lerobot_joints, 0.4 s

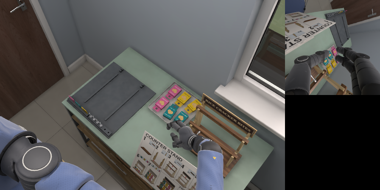R joints 77 91 -101 114 -34 24 66, 583 -461 310, 28 68 -68, 52 49 70, 19, tips 0 -21 176, 15 20 178, -15 20 178. Torso joints 906. Base. Camera 18 -694 1620, 43 31 -85, 52 -85 -4
{"j1.pos": 76.9, "j2.pos": 91.1, "j3.pos": -101.3, "j4.pos": 114.3, "j5.pos": -33.8, "j6.pos": 23.8, "j7.pos": 65.6, "grip.pos": 12, "thumb_x.pos": 0.0, "thumb_y.pos": -21.1, "thumb_z.pos": 176.5, "index_x.pos": 15.2, "index_y.pos": 20.4, "index_z.pos": 178.1, "middle_x.pos": -15.2, "middle_y.pos": 19.9, "middle_z.pos": 178.4, "t1.pos": 905.8, "forward.pos": 0.0, "left.pos": 0.0, "turn_left.pos": 0.0}

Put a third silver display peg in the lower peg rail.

{"j1.pos": 71.5, "j2.pos": 91.4, "j3.pos": -103.7, "j4.pos": 124.0, "j5.pos": -17.0, "j6.pos": 17.1, "j7.pos": 84.4, "grip.pos": 12, "thumb_x.pos": 0.0, "thumb_y.pos": -21.1, "thumb_z.pos": 176.6, "index_x.pos": 15.2, "index_y.pos": 20.5, "index_z.pos": 178.0, "middle_x.pos": -15.2, "middle_y.pos": 19.8, "middle_z.pos": 178.5, "t1.pos": 905.8, "forward.pos": 0.0, "left.pos": 0.0, "turn_left.pos": 0.0}
